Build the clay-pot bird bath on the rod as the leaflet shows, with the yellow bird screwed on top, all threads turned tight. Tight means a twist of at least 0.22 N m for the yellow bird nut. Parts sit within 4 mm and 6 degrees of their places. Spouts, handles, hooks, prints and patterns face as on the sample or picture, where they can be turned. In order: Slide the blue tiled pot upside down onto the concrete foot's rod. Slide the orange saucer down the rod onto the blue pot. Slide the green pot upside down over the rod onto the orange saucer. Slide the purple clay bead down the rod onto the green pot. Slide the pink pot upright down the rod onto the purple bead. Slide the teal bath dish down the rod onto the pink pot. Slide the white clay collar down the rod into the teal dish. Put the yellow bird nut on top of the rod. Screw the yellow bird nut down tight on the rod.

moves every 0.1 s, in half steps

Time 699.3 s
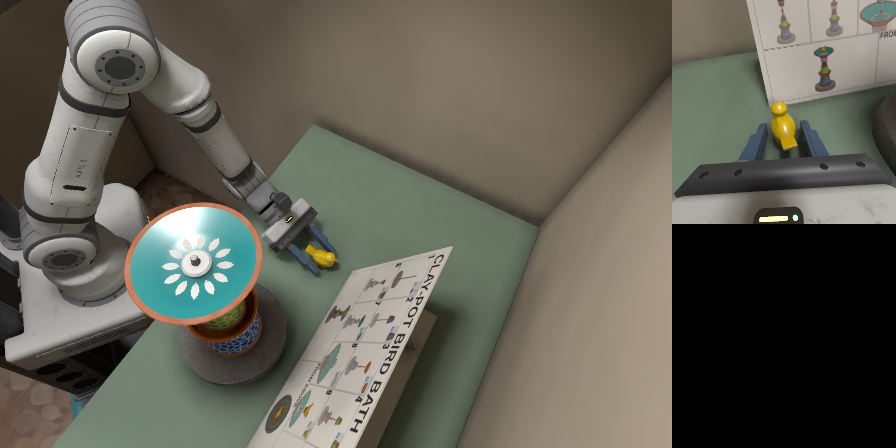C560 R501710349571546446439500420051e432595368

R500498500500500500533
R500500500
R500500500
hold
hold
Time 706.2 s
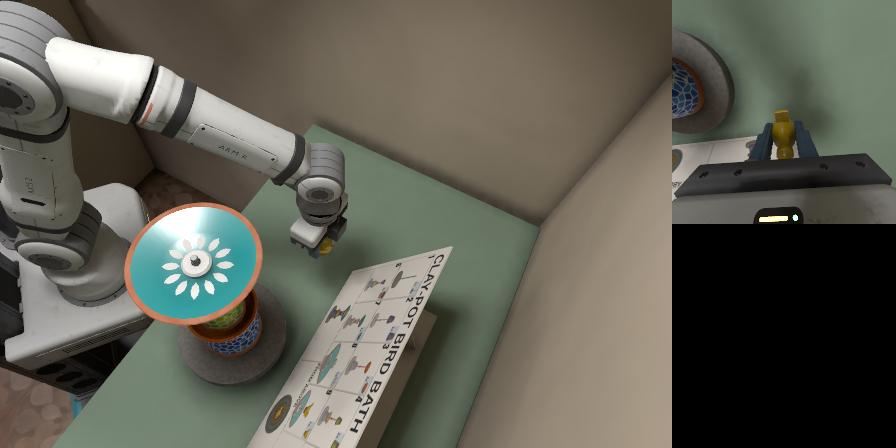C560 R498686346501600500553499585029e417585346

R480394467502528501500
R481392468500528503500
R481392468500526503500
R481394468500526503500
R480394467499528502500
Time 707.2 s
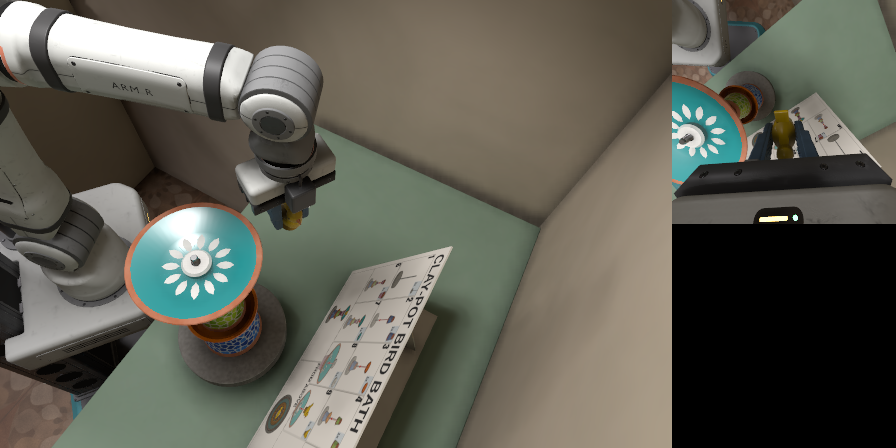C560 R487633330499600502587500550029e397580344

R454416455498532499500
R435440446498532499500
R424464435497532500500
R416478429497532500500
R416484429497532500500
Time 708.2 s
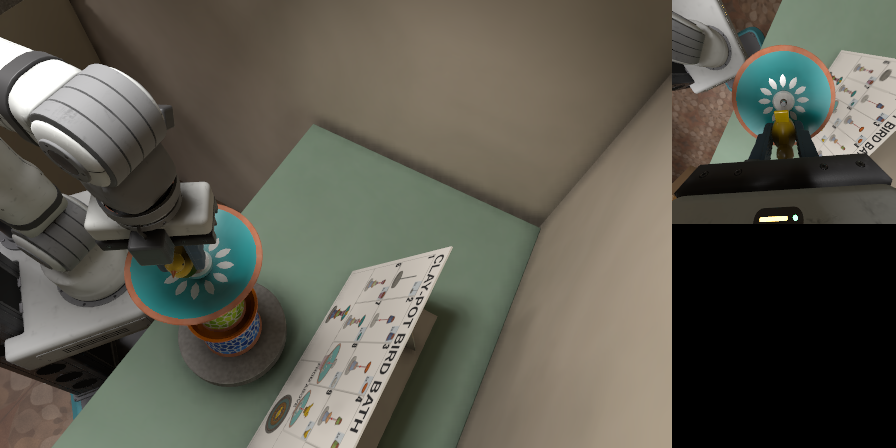C560 R458623306500600499599500511029e377579349

R501510498500500500500
R500504500
hold
hold
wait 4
R500504513
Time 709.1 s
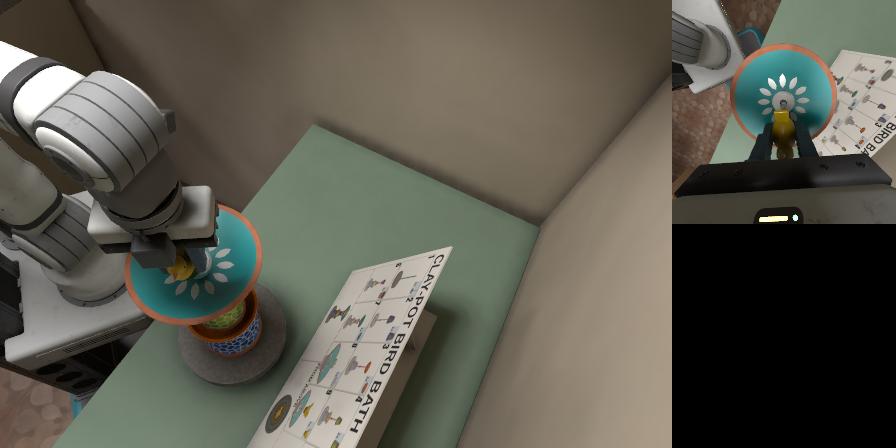C560 R458623306501600499599500511029e377579349

R498510526
R498516533
R497518530
R498518519
R500516507
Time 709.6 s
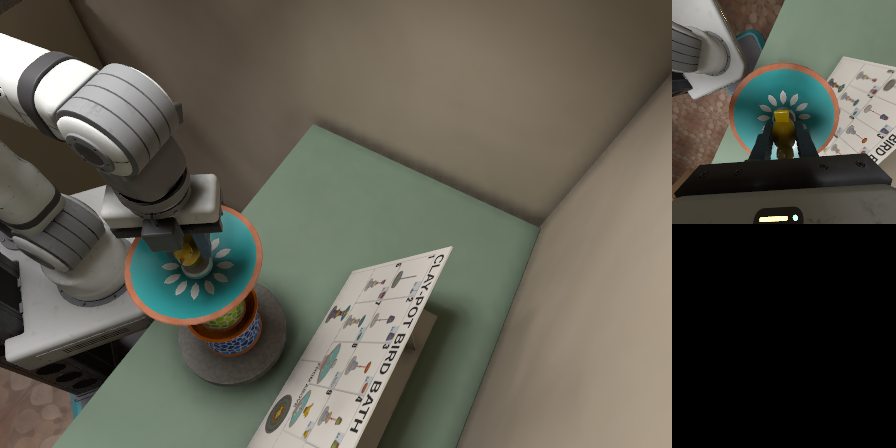C560 R458628313501600499599500511029e373579350

R500512500
R500508500
hold
R500500500
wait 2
R500504500
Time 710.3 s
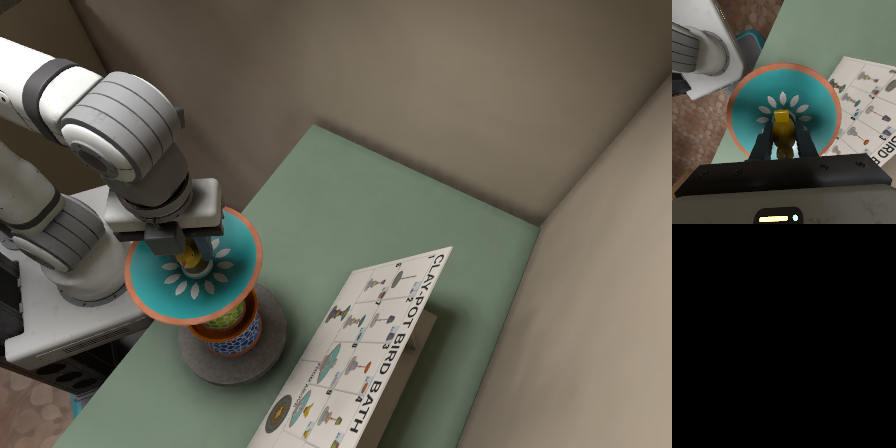C560 R458629313501600499599499511029e373579350

R500506500
R500506500
R500504500500504500500
R500504500500528500500
R500504500500556500500
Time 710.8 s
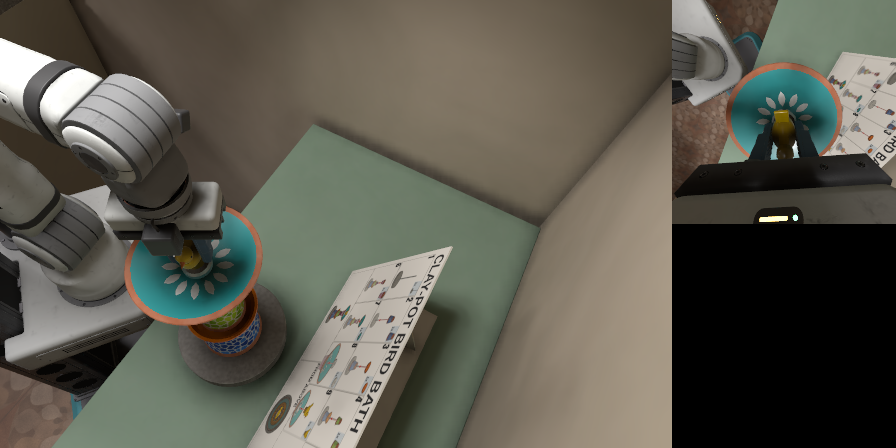C560 R458630313501600499600499499029e373579350

R500504500500580500500
R500504500500596500500
R500504500500604500500
R498504499500606500500
R498504499500606500500
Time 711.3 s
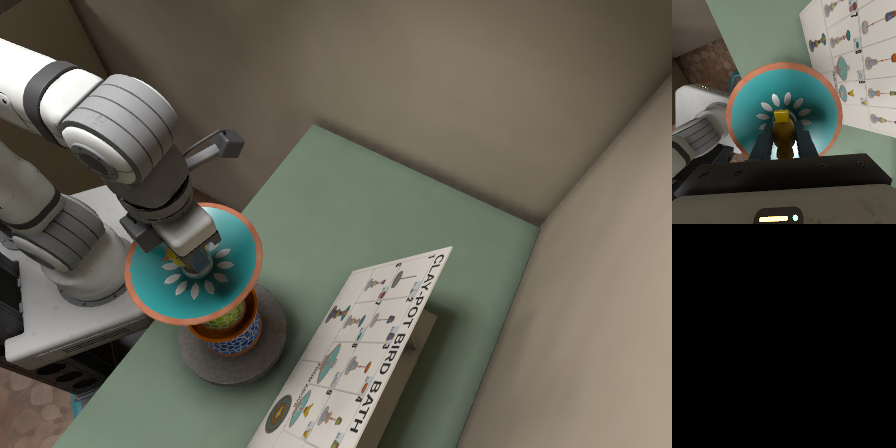C560 R458630313501600500567499425029e373579350

R498504499500604500500
R498504499500598500500
R498504499500590500500
R498504499500576500500
R497504500500558500540
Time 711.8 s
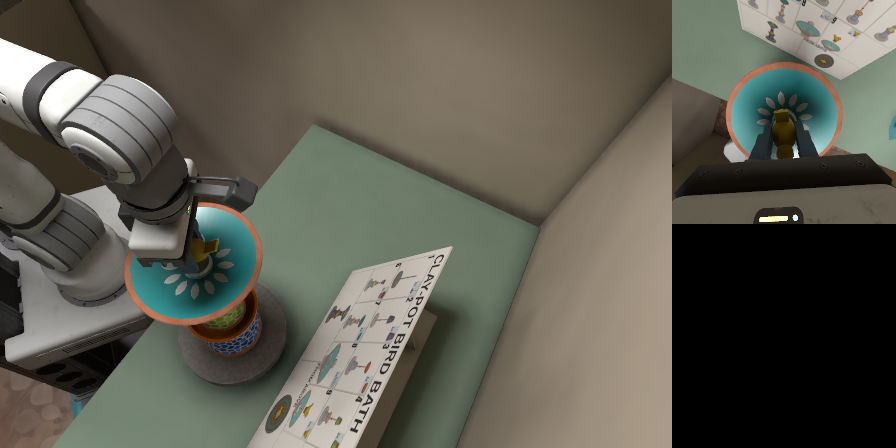C560 R458630313501600500497500400029e373579350

R497504500500534500540
R497504500500514500540
R500500500500504500540
R500500500500500500540
R500500500500500500540
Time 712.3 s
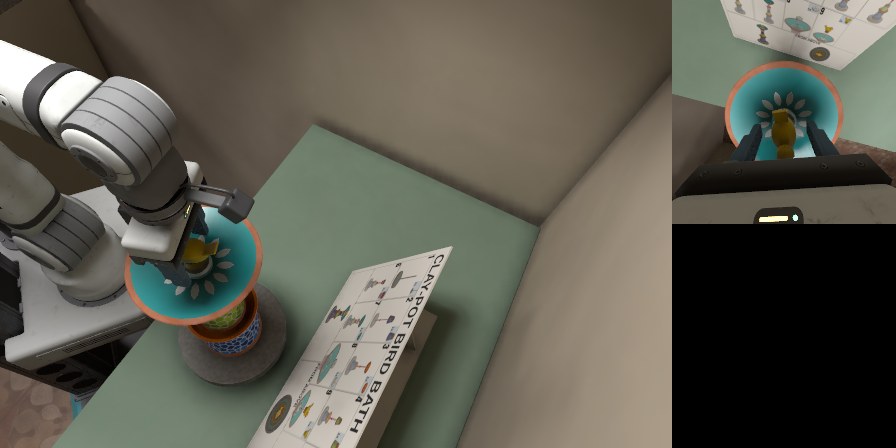C560 R457630313501600500487500401068e373579350

R500500500500500500540
R500498500500500500538
hold
R500500500
hold
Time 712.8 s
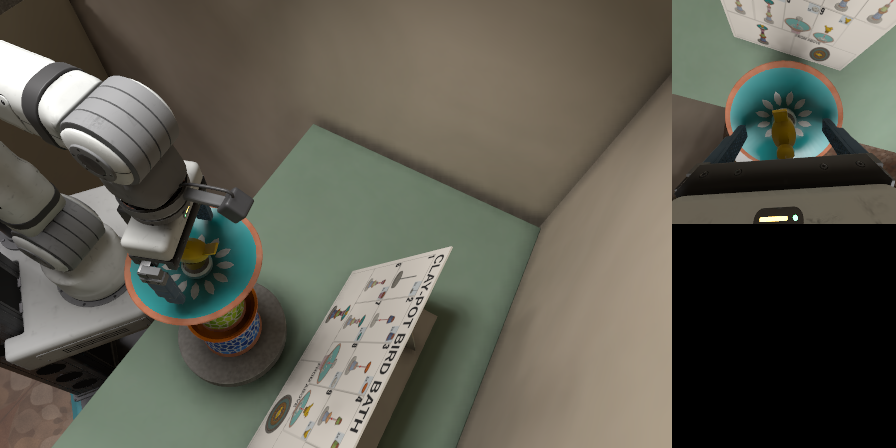C560 R457630313501600500487500401110e373579350

hold
R504498498
R517494490500492500500
R536490479500484500500
R548486463500478500500
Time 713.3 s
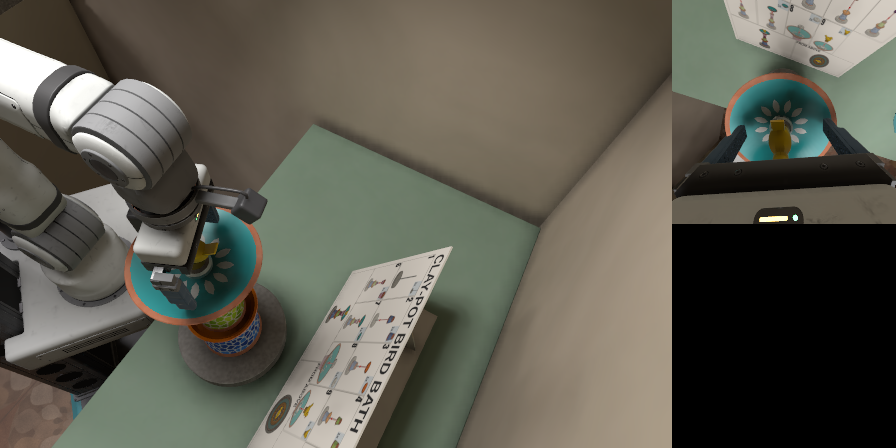C560 R462629310501600500494500400110e376579348

R551482448500476500500
R542482434500474500500
R530486427500470500500
R507494430498468499500
R486498439498466499500
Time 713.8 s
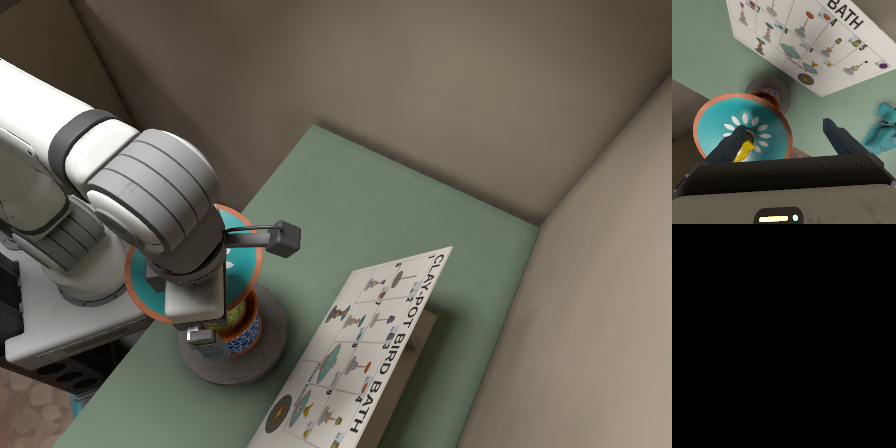C560 R469626294501600500519499402110e390579341

R467500458498464499500
R455500476500464500500
R449500502500462500500
R449500524499460502500
R464498551499460502500
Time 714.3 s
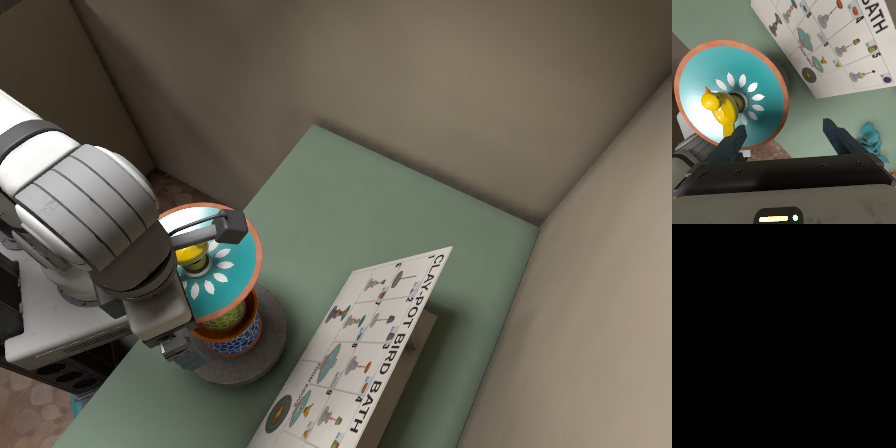C560 R458626293501600499550499413110e383579345

R484498571500460500500
R510500580500460500500
R533500580500458500500
R556500572502460501500
R570500560502460501500
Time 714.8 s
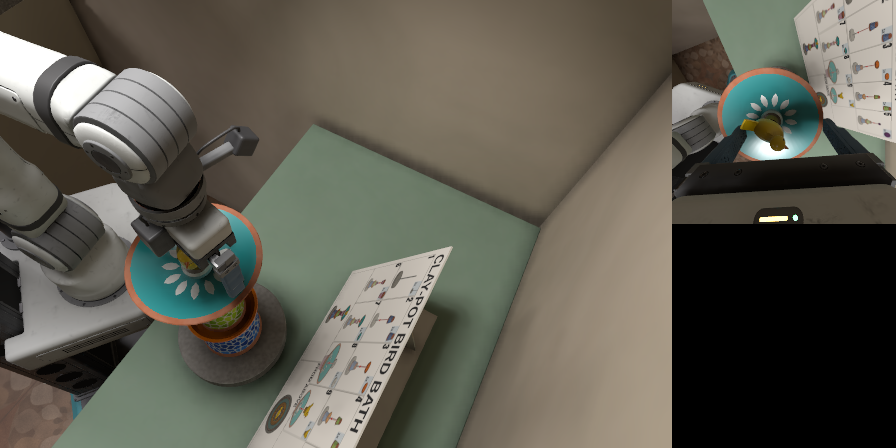C560 R464626311501600499577499436110e379579347

R578500536503462500500
R582502511501462498500
R569502482501464498500
R552502461500466500500
R524500448500468500500
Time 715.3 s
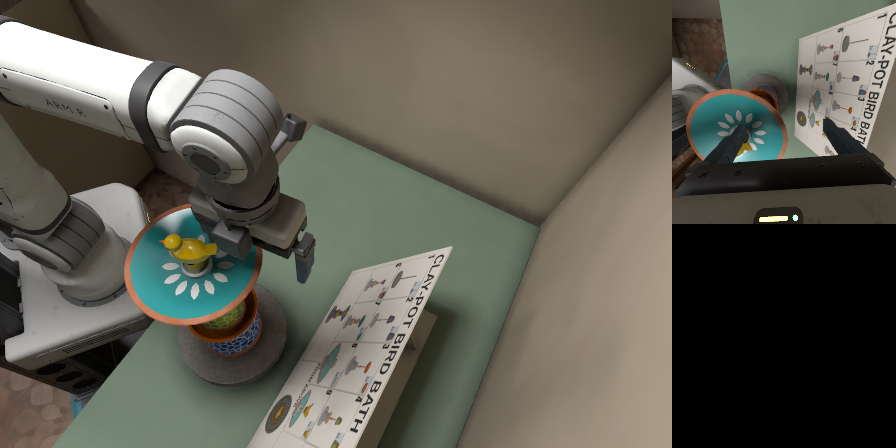C560 R481626309500600500593499464110e393579342

R501500446500470500500
R480500457501472498500
R468498469500474500500
R469498484498476499500
R476500495500480500500
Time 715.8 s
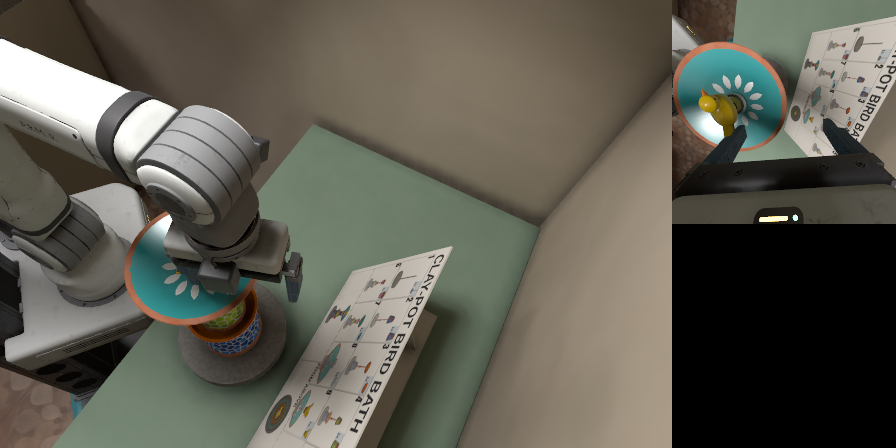C560 R476626301501600500599499486110e393579341

R487500500500488500500
R496500499
hold
hold
R488500503500492500500
R477502508500484500500
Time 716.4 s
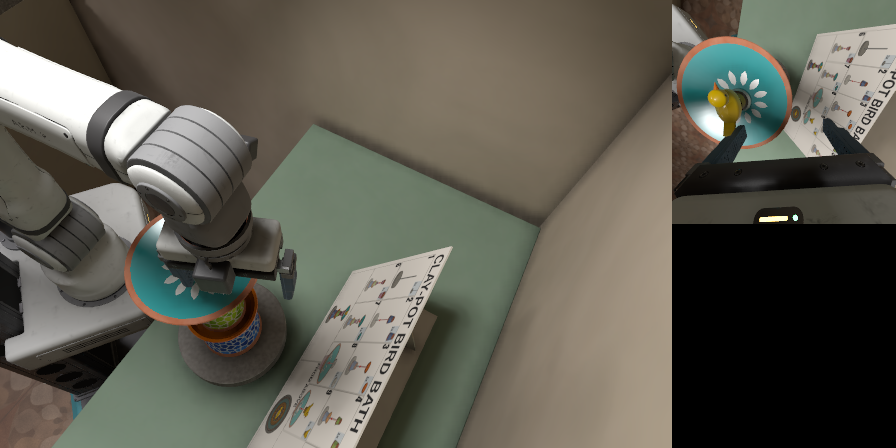C560 R474626301501600500600499492110e391579341

R461500516500480500500
R454500525500478500500
R454500548500476500500
R463500570500474500500
R481498586500472500500
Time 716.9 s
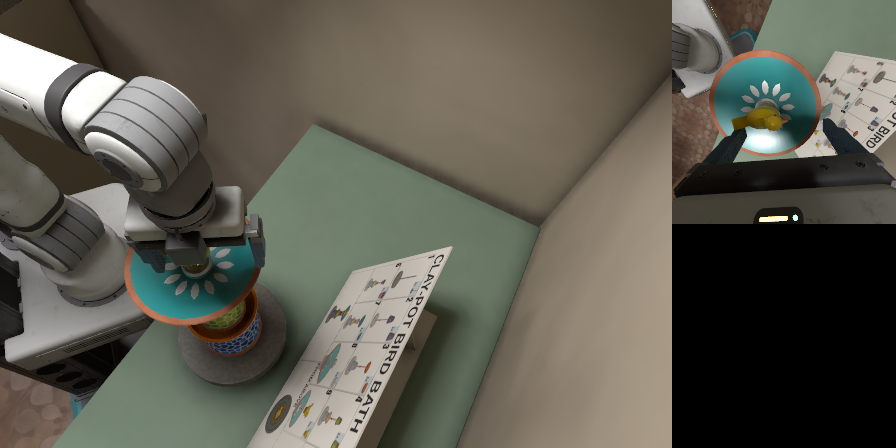C560 R464626311501600499599499511110e379579347

R501498588500470500500
R527500580502468501500
R549502564502468501500
R565502534502466501500
R565500506500466500500
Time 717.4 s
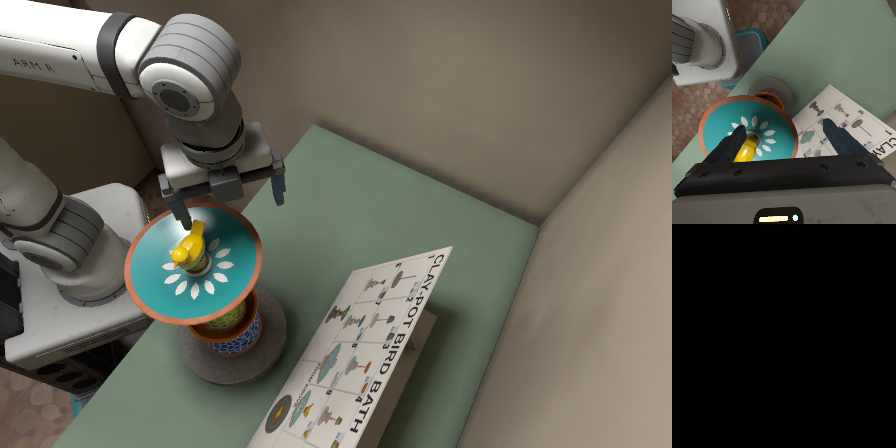C560 R471626328500600499592500538110e381579346

R554500478501464498500
R536500459501464498500
R508500446500462500500
R483500442500462500500
R450500453500460500500
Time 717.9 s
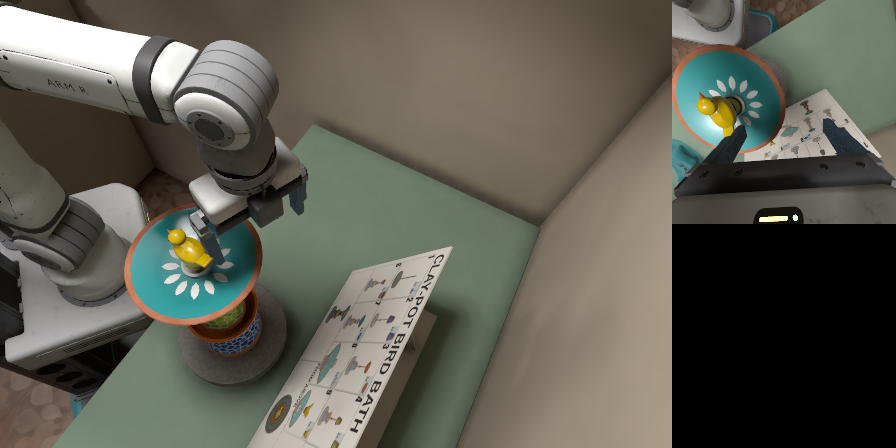C560 R478626318500600500575500566110e389579344

R426500469500460500500
R413500500498460499500
R411500526498460499500
R419500552499460502500
R434498568499462502500
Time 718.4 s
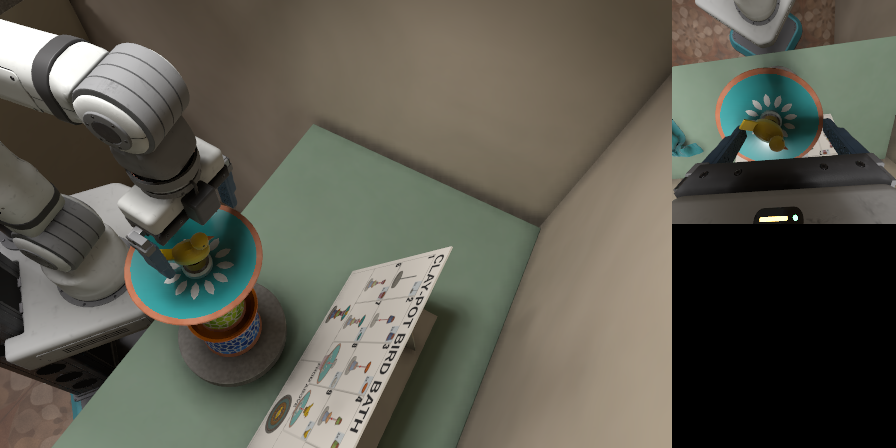C560 R458627320501600499548500588110e371579350

R464500578500462503500
R491500578502462501500
R522500564502462501500
R542500544500462500500
R555500516500464500500
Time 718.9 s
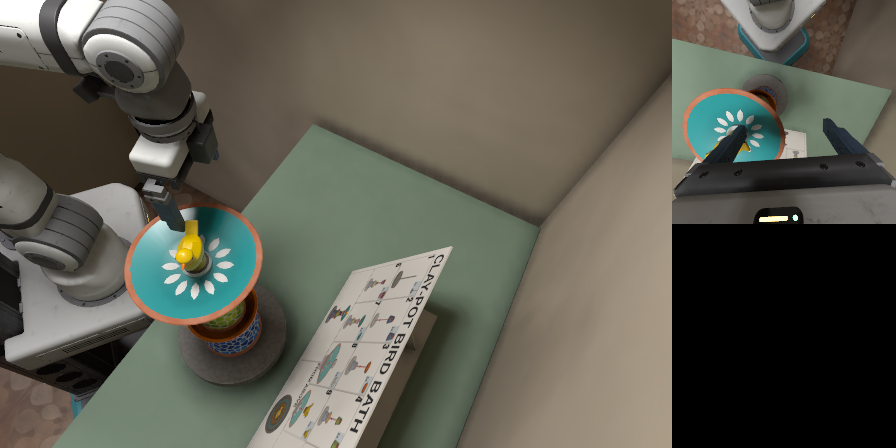C560 R457627336501600499516501599110e366580348

R557502490502464501500
R544502461503466500500
R527502440501466498500
R496500429500468500500
R467500428500470500500
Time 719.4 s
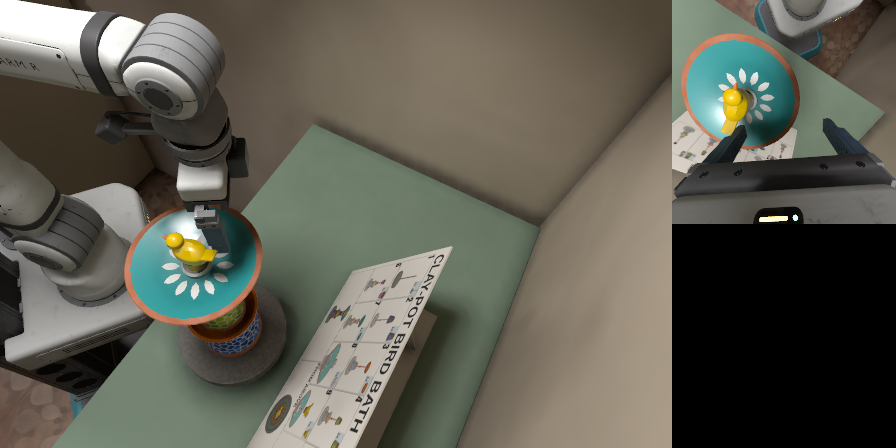C560 R465627327500600500487500599110e376579347

R440500440498472499500
R424498458498472499500
R424498481498474499500
R432500497499476502500
R447500508499480502500
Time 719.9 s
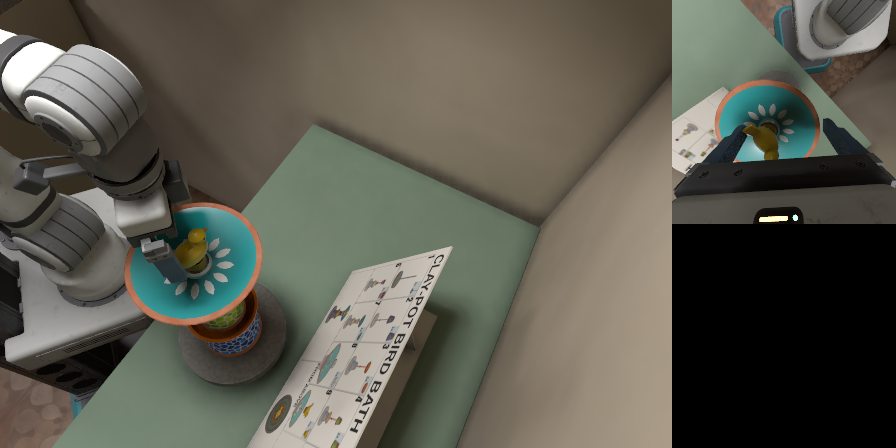C560 R449627318501600500464501593110e364581354

R466500509499482502500
R496504499
R522510487500496500500
R548516476
R559518474
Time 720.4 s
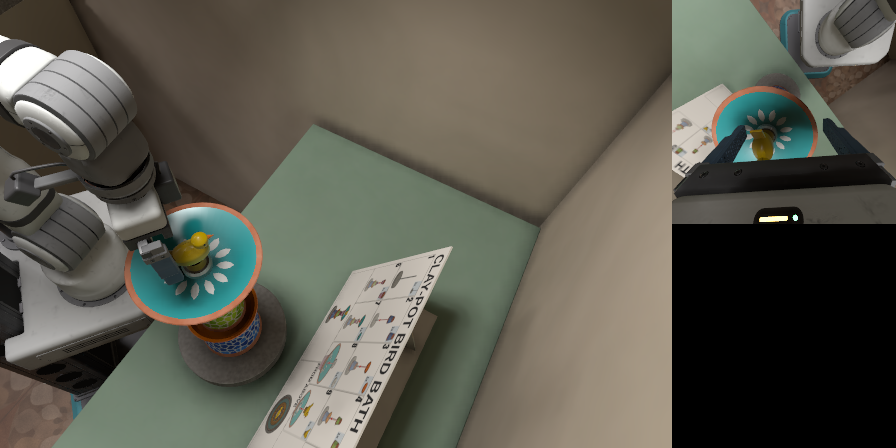C560 R449629317501600499456501590110e365580354

R551516478
R536510485500500500500
R517504490
R509502494
hold
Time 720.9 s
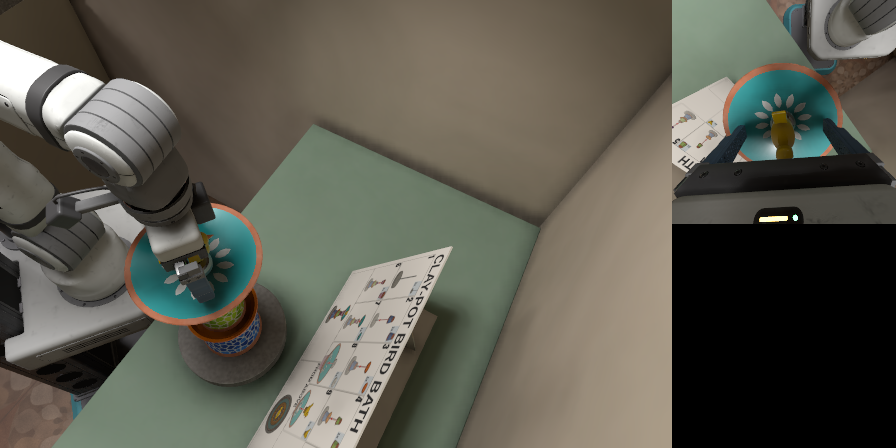C560 R457631313501600499456501590110e373579350

hold
R500500500500500500460
R500500500500500500460
R500500500500500500460
R500498500500500500460
R500498500500500500460
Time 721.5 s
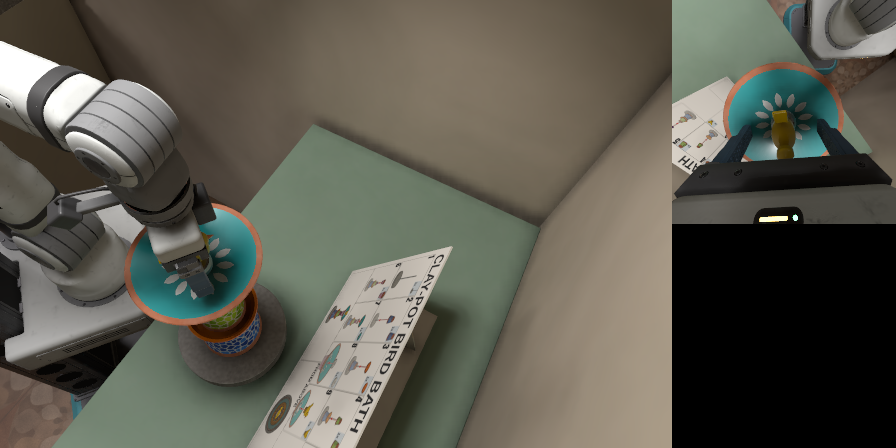C560 R457631313501600499456501590089e373579350

R500500500500500500460
R500500500500500500460
R500500500500500500460
R500500500500500500460
R500500500500500500460
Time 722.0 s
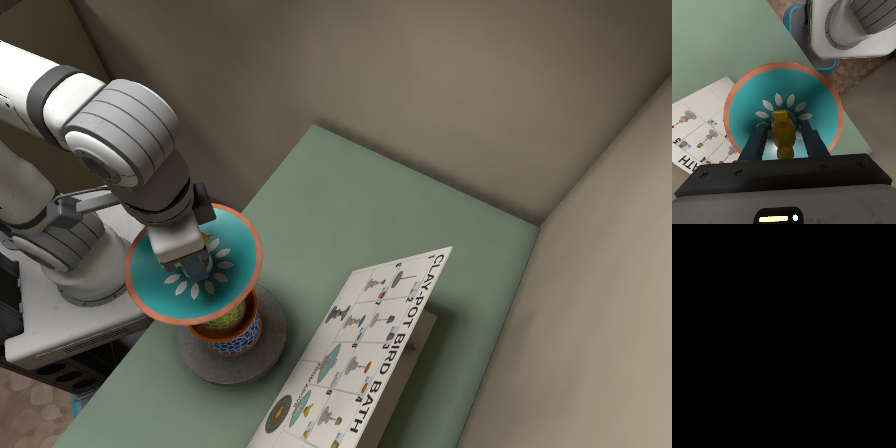C560 R458631313501600499456501590044e373579350

R500500500500500500460
R500500500500500500465
hold
hold
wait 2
R499500502500532500500
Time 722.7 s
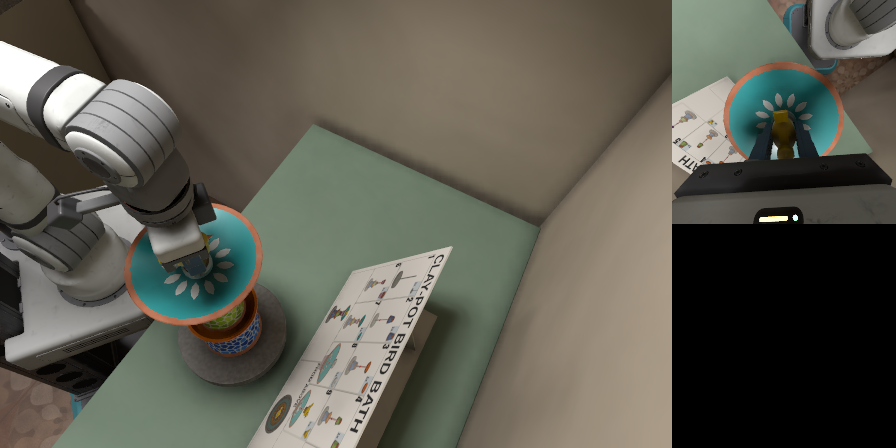C560 R458631313501600499457501590029e373579350

R499500502500566500500
R500500500500594500500
R500500500500608500500
R500500500500616500500
R500500500500616500500
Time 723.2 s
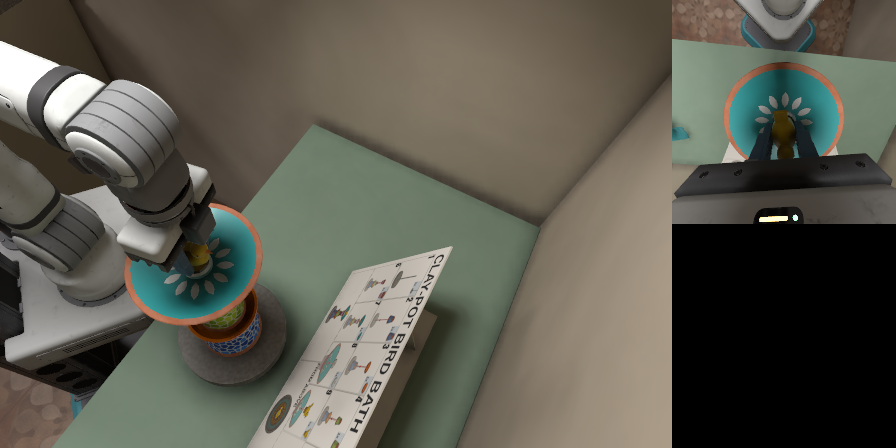C560 R458631313501600499532500595029e373579350

R500500500500616500500
R500500500500616500500
R500500500500616500500
R498500499500610500500
R498500499500590500500
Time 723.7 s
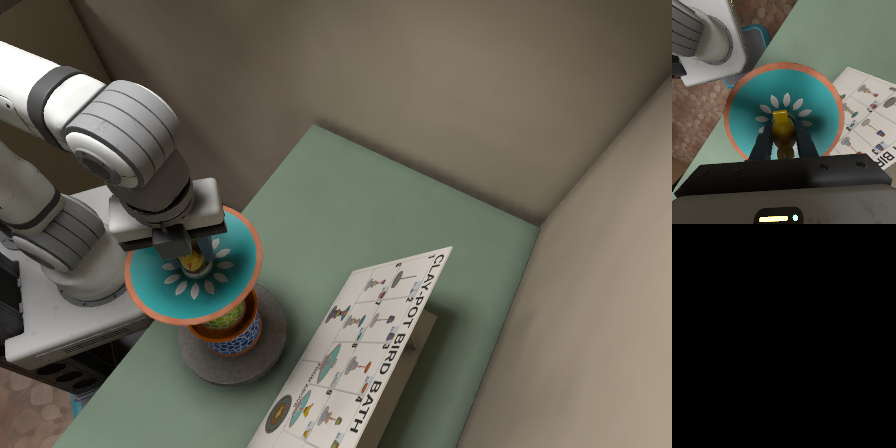C560 R458631313501600500598499518029e373579350

R498500499500572500500
R498500499500560500500
R498500499500558500500
R498500499500558500500
R498500499500558500500
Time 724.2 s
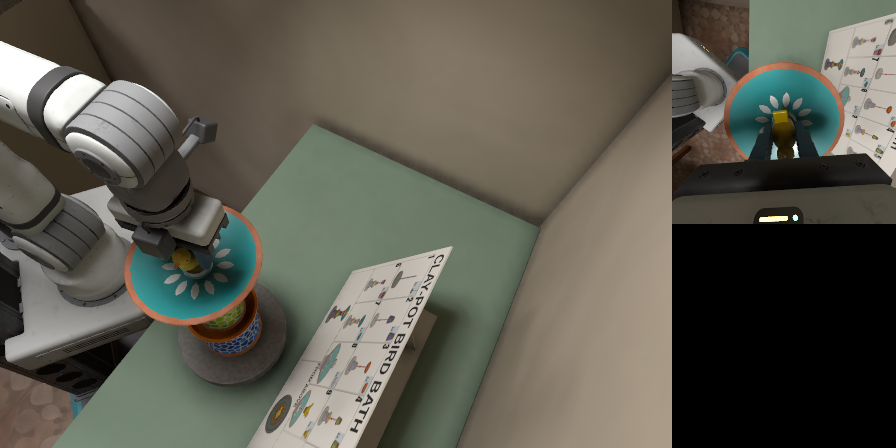C560 R458631313501600500594499466029e373579350

R498500499500556500500
R498500499500552500500
R498500499500534500500
R498500499500516500500
hold
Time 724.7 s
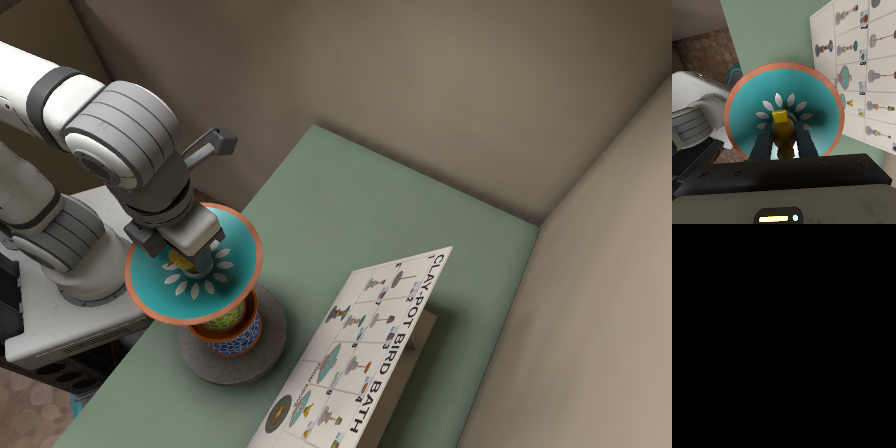C560 R458631313501600500582499442029e373579350

hold
hold
R498500499500504500518
hold
hold
hold
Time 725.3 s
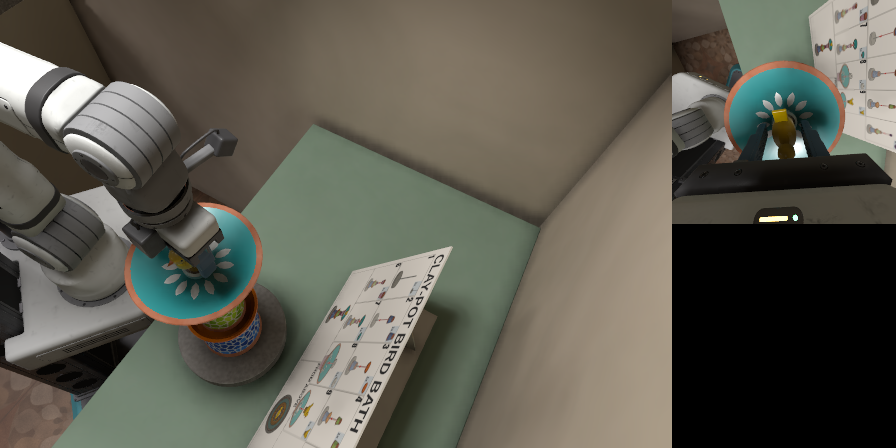C560 R457631312501600500581499441047e373579350

hold
hold
R500492500500500500540
R500480500500500500540
R499458502500500500540
R499434502500500500540
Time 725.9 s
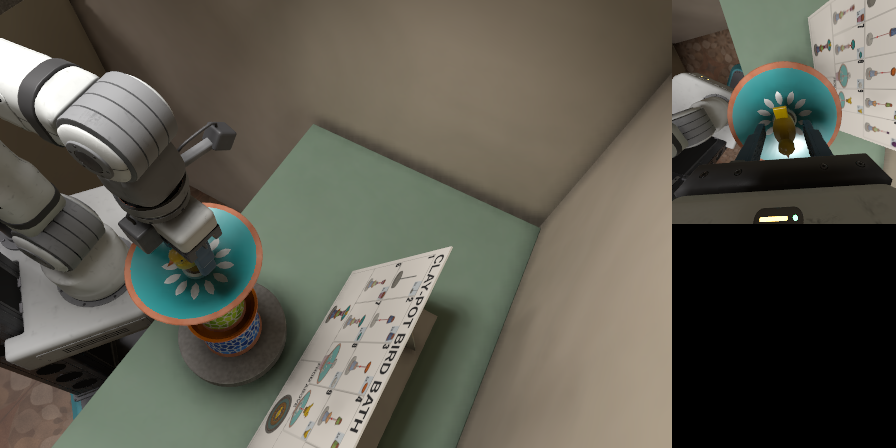C560 R457627313501600500581499441057e373579350

R489416504500500500540
R471412508500500500540
R459422512500500500535
R456438512
R466458509
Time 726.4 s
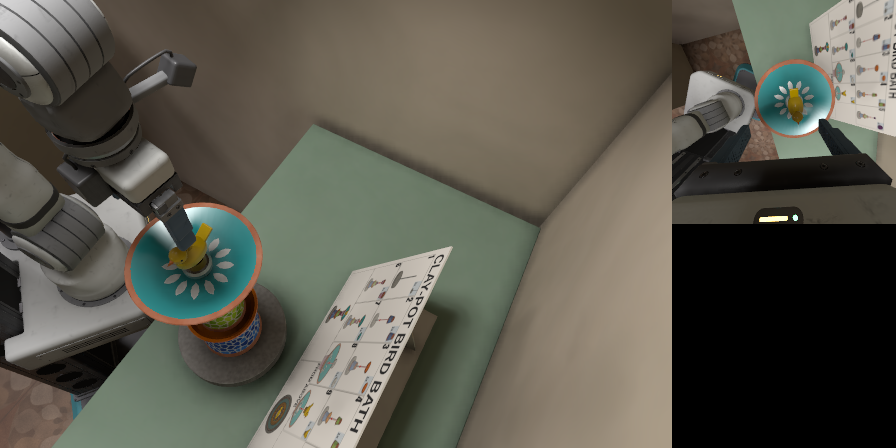C560 R450608315501600500581499441102e370580351

R475474506
R485484504
R493492502
R497496500
hold
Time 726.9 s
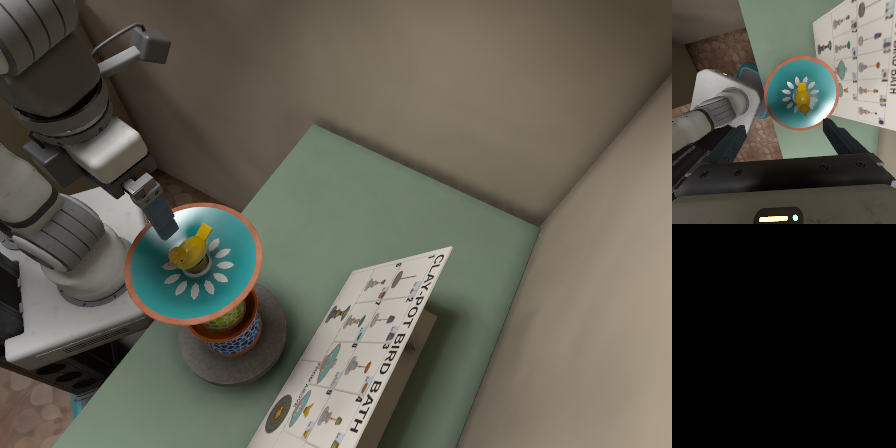C560 R446604316501600500581499441110e368580352

hold
hold
hold
hold
hold
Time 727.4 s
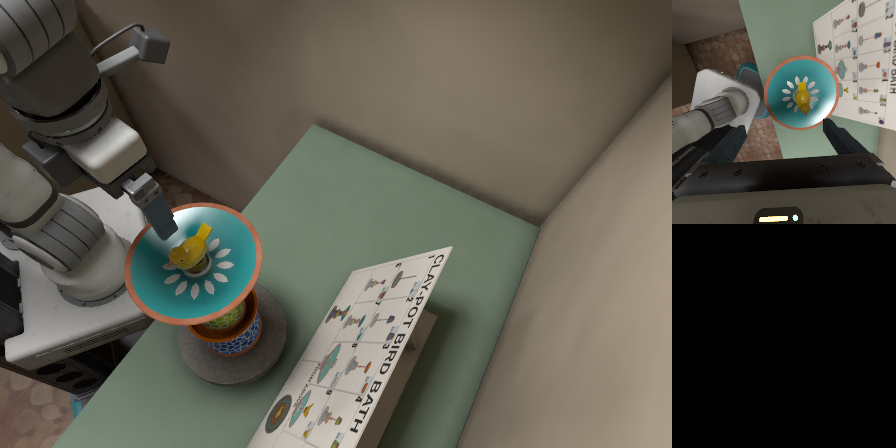C560 R446604316501600500581499441110e368580352

hold
hold
hold
hold
hold
